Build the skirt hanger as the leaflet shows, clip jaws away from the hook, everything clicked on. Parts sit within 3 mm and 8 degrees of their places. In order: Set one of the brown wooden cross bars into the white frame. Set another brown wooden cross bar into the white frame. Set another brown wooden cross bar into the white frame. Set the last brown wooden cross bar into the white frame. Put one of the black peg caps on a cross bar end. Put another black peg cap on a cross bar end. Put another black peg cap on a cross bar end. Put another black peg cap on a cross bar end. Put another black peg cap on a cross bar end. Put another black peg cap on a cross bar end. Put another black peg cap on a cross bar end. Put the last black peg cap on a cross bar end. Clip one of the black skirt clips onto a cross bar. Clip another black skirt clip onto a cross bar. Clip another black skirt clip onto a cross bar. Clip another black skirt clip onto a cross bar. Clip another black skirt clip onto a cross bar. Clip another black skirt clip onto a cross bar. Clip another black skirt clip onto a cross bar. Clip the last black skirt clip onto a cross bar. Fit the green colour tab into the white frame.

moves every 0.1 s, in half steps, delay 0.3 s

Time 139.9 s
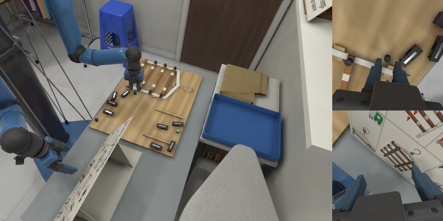C552 R427698340540590517549494413094e357679386 L476717457500600500401500511026e402680478

L500532500498500499500
L497538501
L500536500
L500522500
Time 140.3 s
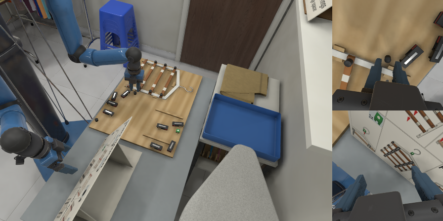C552 R427698340540590517549494413094e357679386 L476719457500600500401500511026e402680478

hold
hold
L500498500501500498474
hold
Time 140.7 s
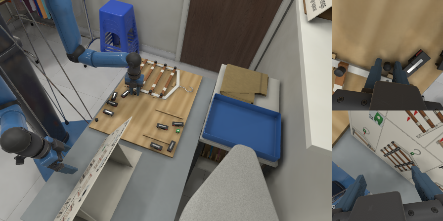C552 R428698341540590517549494413094e357679386 L476726457500600499401500511026e400680479

L500500500
hold
hold
hold
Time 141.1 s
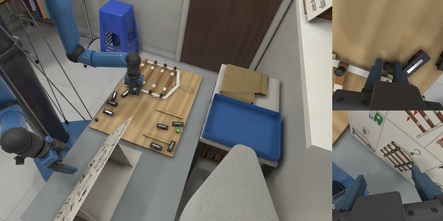C552 R427698340540590517549494413094e357679386 L476726457501600500401501511026e400680479

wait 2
L500484500
L501468503
L503456516
L504454536
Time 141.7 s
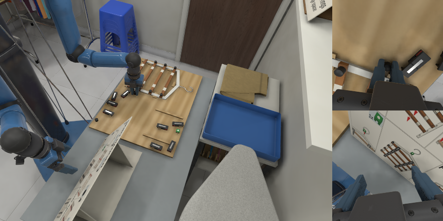C552 R427698340540590517549494413094e357679386 L476726457501600500401501511015e400680479

L511468568
L515488596
L517498613
L518500622502498501500
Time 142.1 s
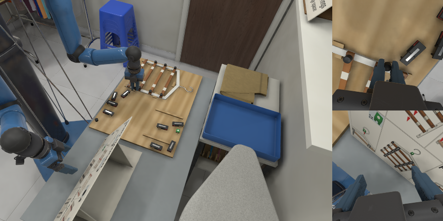C552 R428698340540590517550494413094e357679386 L477717460501600499401501511015e401680479

L518500622
L518500622
L518500624
L518500622
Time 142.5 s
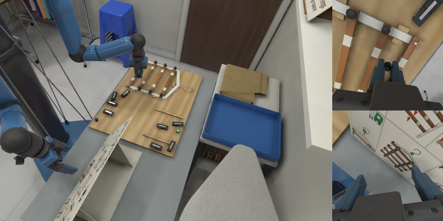C552 R427698341540590517550494413094e357679386 L480716484500600499401501510015e404680480

L517500615502500501500
L515500604
L511500574
L508500546
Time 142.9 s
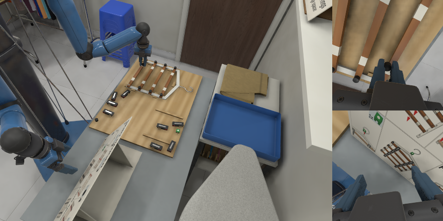C552 R427698340540590517549494413094e357679386 L484716511500600499401500510015e412679484

L505500521
L500500504502500501500
L498500499
L500500500
